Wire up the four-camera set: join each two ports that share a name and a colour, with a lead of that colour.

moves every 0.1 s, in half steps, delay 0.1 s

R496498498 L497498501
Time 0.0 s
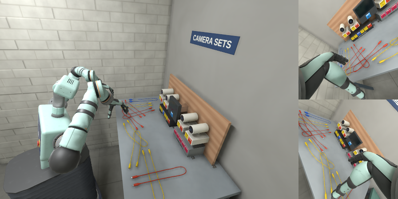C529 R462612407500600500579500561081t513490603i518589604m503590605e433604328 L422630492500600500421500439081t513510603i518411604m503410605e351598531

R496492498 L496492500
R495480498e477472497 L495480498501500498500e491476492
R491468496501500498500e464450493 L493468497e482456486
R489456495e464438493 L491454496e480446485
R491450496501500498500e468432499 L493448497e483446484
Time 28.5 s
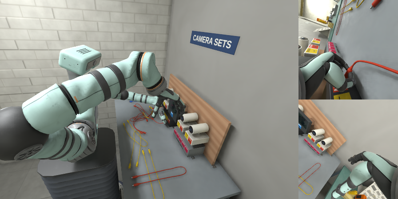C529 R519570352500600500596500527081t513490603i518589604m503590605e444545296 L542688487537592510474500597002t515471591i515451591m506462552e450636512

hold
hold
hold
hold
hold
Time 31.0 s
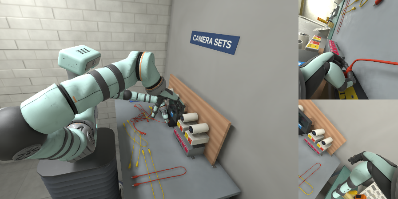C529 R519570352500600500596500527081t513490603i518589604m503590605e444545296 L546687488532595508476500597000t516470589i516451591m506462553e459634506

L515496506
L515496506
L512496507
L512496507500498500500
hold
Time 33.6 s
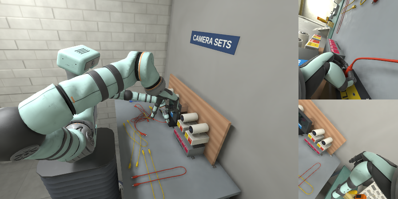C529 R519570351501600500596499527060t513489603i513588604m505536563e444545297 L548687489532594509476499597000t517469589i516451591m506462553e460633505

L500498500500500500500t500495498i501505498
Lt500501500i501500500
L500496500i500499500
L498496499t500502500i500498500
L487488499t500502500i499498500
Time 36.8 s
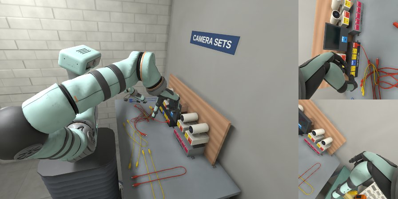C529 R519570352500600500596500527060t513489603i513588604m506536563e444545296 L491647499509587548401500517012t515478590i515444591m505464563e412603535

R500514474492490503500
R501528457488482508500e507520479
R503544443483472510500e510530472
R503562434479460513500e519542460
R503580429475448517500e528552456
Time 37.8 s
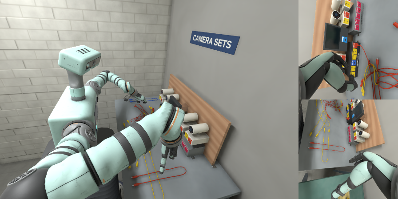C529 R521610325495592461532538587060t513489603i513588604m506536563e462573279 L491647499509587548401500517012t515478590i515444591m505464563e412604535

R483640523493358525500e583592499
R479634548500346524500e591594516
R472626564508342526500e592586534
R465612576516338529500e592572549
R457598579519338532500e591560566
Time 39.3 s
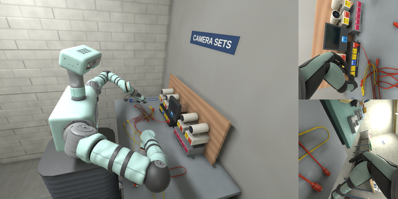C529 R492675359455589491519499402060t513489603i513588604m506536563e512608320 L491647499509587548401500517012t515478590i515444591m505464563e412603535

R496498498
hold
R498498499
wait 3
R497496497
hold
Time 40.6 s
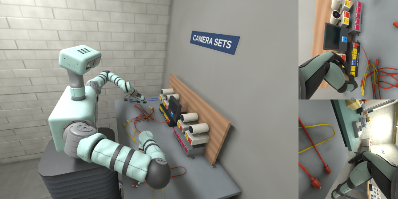C529 R491680359453587488525500403052t513494604i513580606m506536563e512611322 L491647499509587548401500517012t515478590i515444591m505464563e412603535

R499548497t500513489i500492489e495538502
R499528497t500512488i500493489
Rt500512491i500490494
Rt501511495i501490496
Rt501510498i501491499
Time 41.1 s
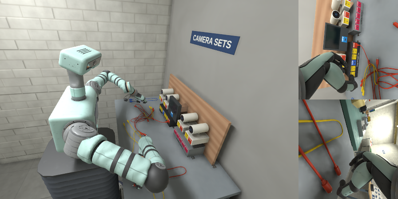C529 R491687359453587488525500403025t513513591i513564592m506536563e511616322 L491647499509587548401500517012t515478590i515444591m505464563e412603535

Rt501505499
Ri501495500
hold
hold
Rt500503500i500499500
R498498499
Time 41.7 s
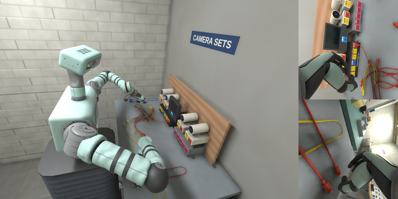C529 R491687359453587488525500403016t514518590i515557591m506536563e511616322 L491647499509587548401500517012t515478590i515444591m505464563e412603535

Rt500504500
Rt500501499i500497499m500500499
Rt500501500i500499500
Rt500502499i500497499
R501512498501498498500t500501500i500501500
R503526499501494498500m500500501
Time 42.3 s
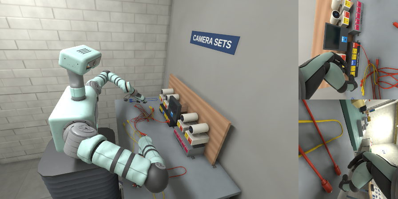C529 R491687359453587488525500403011t514522590i515555591m506536562e511617322 L491647499509587548401500517012t515478590i515444591m505464563e412603535

R501528498i500502501
R499524497t500501501i500498501
R498518499t500504500i500496500
R498512499i501495500
Rt501504500i501495500
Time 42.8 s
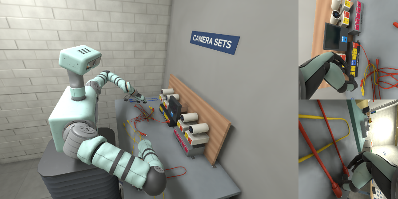C529 R491694359454588487528500404008t514524591i515554592m506536563e510623323 L491647499509587548401500517012t515478590i515444591m505464563e412603535

Ri501495500
Ri500495500
Rt500502500i500495500
Rt500503498i500496498m500500499
R498500499t501509495i502491494m500500497
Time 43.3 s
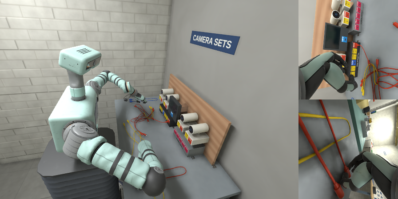C529 R491695359454588487528500404003t515527591i515548592m506536563e510623323 L491647499509587548401500517012t515478590i515444591m505464563e412603535

Rt502514491i503487490
Rt501512494i502489493m500500497
Rt501508496i502492495m500500497
Rt500504498i500495497
Rt501506497i499493496m500500497
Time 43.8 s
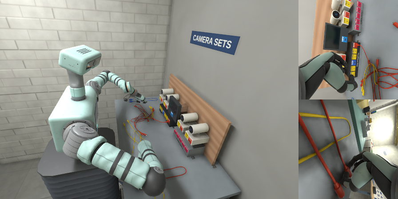C529 R491695359454588487528500404001t515528589i518548591m506536558e510623323 L491647499509587548401500517012t515478590i515444591m505464563e412603535

Rt501505498i500494497
Rt501504499i501496498m500500497
R499496497
R499480497t501506498i501494497m500500498
R498458499t500504498i500496498m500501498
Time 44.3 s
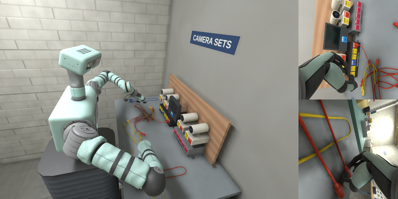C529 R491694359454588487528500404002t515527590i516548591m506536555e510621323 L491647499509587548401500517012t515478590i515444591m505464563e412603535

R498438499502506501500t501508497i501493497
R499428502502512501500t501509497i501491496
R500438504500526500500t501511496i501490495
R502454505498542499500t501512494i501488493
R504474511500554500500t502513493i502487492
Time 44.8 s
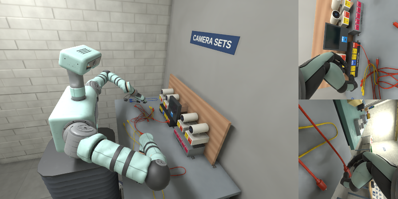C529 R491679360453588495513501401002t515528590i515548591m506537553e512608320 L491647499509587548401500517012t515478590i515444591m505464563e412603535

R508490517500562500500
R513498521500566500500t501508496i501491495m500501499
R517498525500568500500t500506498i501493497
R524498530499568497500t501507497i502493496
R529498534499566497500t500506497i501493496
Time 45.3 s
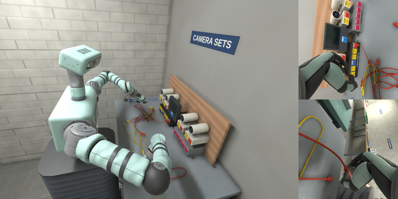C529 R496677367459589522453500412003t515528590i515547592m506538552e510607315 L491647499509587548401500517012t515478590i515444591m505464563e412603535

R536498538499566497500t501506497
R543498541499568497500t501508496i501492495
R551496544500568500500t501510496i502490494
R559496545500568500500t501511495i502489493
R566498549499568497500t502513494i503488492
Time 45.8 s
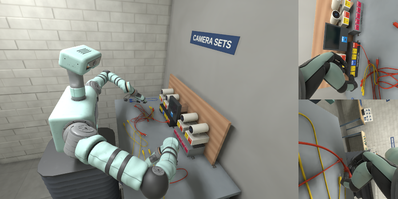C529 R509677379481590540409499458003t515528590i516547591m506538552e509610314 L491647499509587548401500517012t515478590i515444591m505464563e412603535

R572496551499566497500t502514493i502486491
R575496553498566499500t502515492i501486490
R579498554498568499500
R585496555499568497500e505524524
R586496553499568497500e504534526
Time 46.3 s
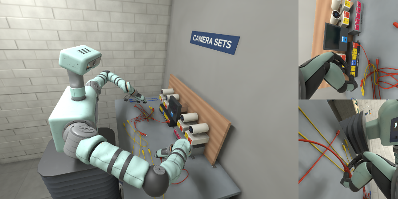C529 R531677394508591541402499521002t515528590i516547591m506538552e510614319 L491647499509587548401500517012t515478590i515444591m505464563e412603535

R584498552498568499500
R583498549498568499500
R578496547500568500500
R569498541500566500500
R554512532499562497500
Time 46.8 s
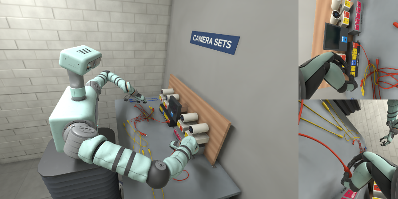C529 R555677408529592527435499576002t515529589i516547591m506538552e513617329 L491647499509587548401500517012t515478590i515444591m505464563e412603535

R537532525499556497500e507496525
R520538515501544498500
R507538505500532500500
R500524500500518500500
Rt502510496i501489493
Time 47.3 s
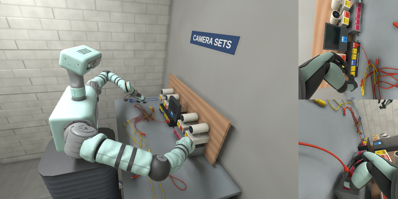C529 R563686412537592512472499596002t514529589i516547591m506538552e513617333 L491647499509587548401500517012t515478590i515444591m505464563e412603535

Rt502506498i501493496
Rt502505499i500493496
hold
R500498500498502499500t502506498
R506500501498508499500
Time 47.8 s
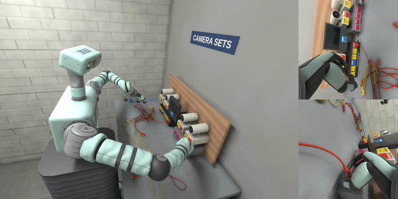C529 R563686412538592511474499596003t515527591i515547591m506538552e514617333 L491647499509587548401500517012t515478590i515444591m505464563e412603535

R513500501500514500500
R512498503500512500500
R508498501
R506496501
R504496500
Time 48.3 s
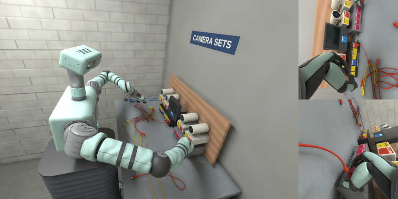C529 R566687413538592507481500598003t516527591i515547591m506538552e514617336 L491647499509587548401500517012t515478590i515444591m505464563e412603535

R503496497t500508496
Rt499510495i502492495
R503498499t499511495i502490494
Rt499512494i502489493
Rt500514494i502487492
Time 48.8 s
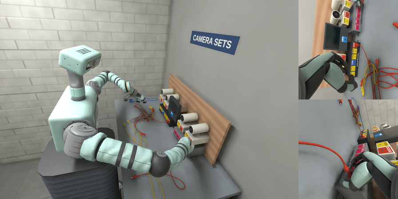C529 R567687413538592507481500598003t517528590i517547591m506538552e514617336 L491647499509587548401500517012t515478590i515444591m505464563e412603535

Rt500515493i501486491
Ri502486491
R493496497
R487496494
R489498495t500512494i503488492
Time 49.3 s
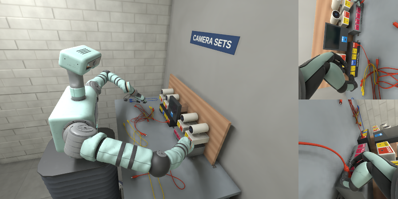C529 R566687413538592507481500598002t516528590i515547591m506538552e514616335 L491647499509587548401500517012t515478590i515444591m505464563e412603535

Rt500507497i502491495
Rt500505498i502493496
L496496498
Ri500493496
hold
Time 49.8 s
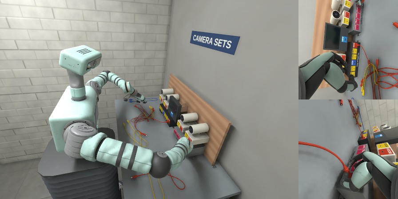C529 R565687413538592507481500598003t515527590i517547592m506538552e514616334 L491647499509587548401500517012t515478590i515444591m505464563e412603535

hold
hold
R498494499502492501500
R499494502501484503500
R502498501499488502500
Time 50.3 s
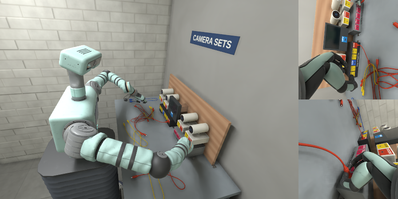C529 R565686413537592510477499597003t515527591i515547591m506538552e514618335 L491647499509587548401500517012t515478590i515444591m505464563e412603535

R506498501t500507497
R506496501
R504496500
R504496500t501508497
Rt501509496i502491495
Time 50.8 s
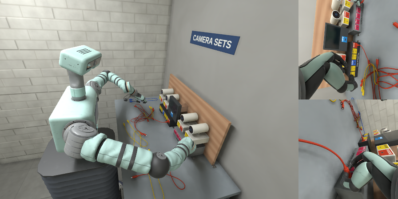C529 R567686414537592510474499596003t515527590i515547591m506538552e514620337 L490647499509587548401500517012t515478590i515444591m505464563e412603535

Rt500511495i502490494
Rt500512494i502489493
Rt501515492i502486490
R503498499t501517491i502485489
R508500497i502484489
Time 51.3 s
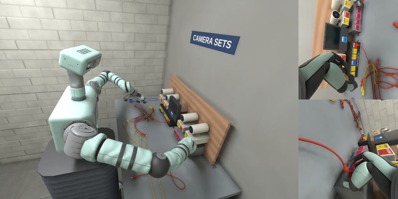C529 R567686414537592510474499596002t516528590i517547591m506538552e514620337 L491647499509587548401500517012t515478590i515444591m505464563e412603535

R511500496t501517491
R512498497
R514496497
R514496497
R516498498
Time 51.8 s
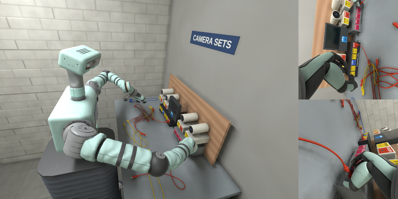C529 R569687414536593511473499596002t516529589i516547591m506538552e513621339 L490647499509587548401501517012t515478590i515444591m505464563e412603535

R518498499
hold
hold
hold
R507496499 L504500500499516502500i499499500
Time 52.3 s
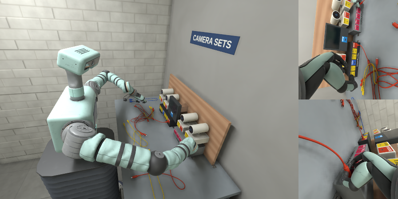C529 R569687414537592511473500596002t517529589i516547591m506538552e513622340 L490647499509587548401501517012t515478590i515444591m505464563e412604535

R501496498500500500500t500512495i502488493 L506504501499532502500
R500496500t500504498i501495498 L510510502500542500500
R498496499t500499500i501500500 L514514504500548500500
Rt500499500i500501500 L515518506500550500500
R496496498t500499500i499502500 L517520505500548500500
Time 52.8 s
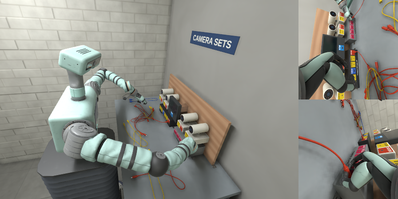C529 R569687414537592511473500596004t517527590i517548592m506538552e513621339 L493650500524587542413499550012t515478590i514443591m505464563e403598535

R485486495t500498501i499502500 L519520506498544499500
R471474492t499495501i499507500m500499502e504468471 L519520506498540499500
R454466486500504500500t498494501i499508500m500499505e503450458 L515518505500538500500
R442462483500508500500t498497500i499506500m500498506e500440454 L515516505501536498500
R442468483501514498500t498500500m500499506e501430468 L518518504501534498500
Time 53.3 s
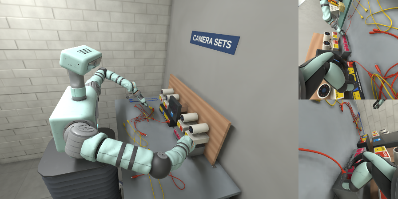C529 R561682412537592510475500597012t516521591i515555592m506537555e514610330 L499656502538588529439500579012t515478590i514443591m505464563e405599535

R447476486501518498500m500500505 L520522504502536501500
R459484489500518500500m500500504e503432503 L525526509502542501500
R466490492499516502500e501454507 L528528510500546500500
R467496495499516502500e498484495 L533534510500554500500
R470496493500518500500e494512478 L537536510500560500500
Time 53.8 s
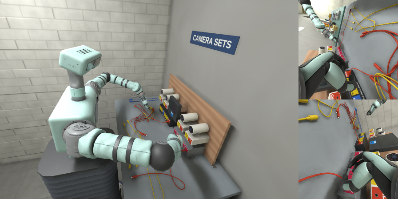C529 R550677409539592504491500600012t514522591i515556592m506536562e514595327 L507664504546588512474500597012t515478590i514443591m505464563e414614534

R471498492501524498500e491538466 L537536510500562500500
R468498493501530498500 L534534508501562498500
R469496491502540496500 L530532507501562498500
R470492489500548496500 L527534508502560501500
R469474471500554496500 L522542510504554500500
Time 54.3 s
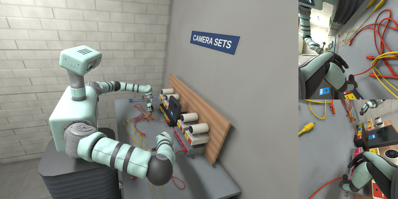C529 R542677407541591492520500598012t514522591i515556592m506536562e512608320 L517675506545587482534502594012t515478590i514443591m505464563e439626525

R467458451500554496500 L514548508504546500500
R467446435497550497500 L505546502502534501500e569522436
R469438425497542497500 L500536500502522501500e553522444
R470434424496538498500 L496522498504512502500
R473436423496536500500
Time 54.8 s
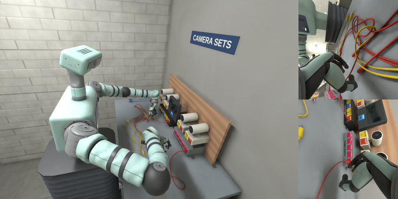C529 R534664391536589474561498579012t514522591i515556592m506536562e508602311 L520687507537587467564502577012t515478590i514443591m505464563e455631511

R476436424496534498500
R477440429496532500500
R481446439496532500500
R485456450496530500500
R488466462496528500500
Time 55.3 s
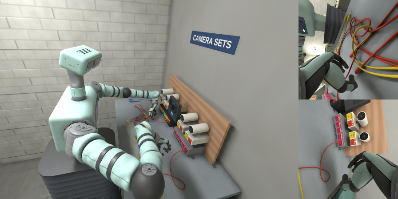C529 R528648372528588462582499557012t514522591i515556592m506536562e502590302 L519688507536588468564501577012t515478590i514443591m505464563e456631511

R494476473497528501500
R497486488497518501500
R497494497
hold
R497498497
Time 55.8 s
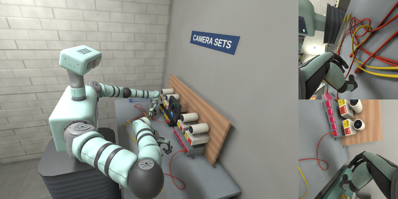C529 R527644367521588457590500543012t514522591i515556592m506536562e502587303 L519688507536588469564501577012t515478590i514443591m505464563e456631511

L496496498
hold
L496496498
hold
L496496498
hold
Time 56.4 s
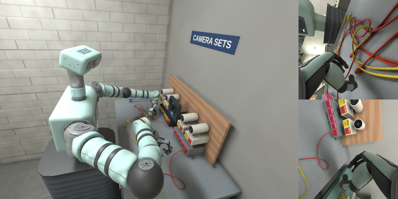C529 R527644367521588457590500543012t514522591i515556592m506536562e502587303 L519688507536588469564501577012t515478590i514443591m505464563e455631512

hold
L500502504501500498500
L502508510502502496500
L502512505
L500512500
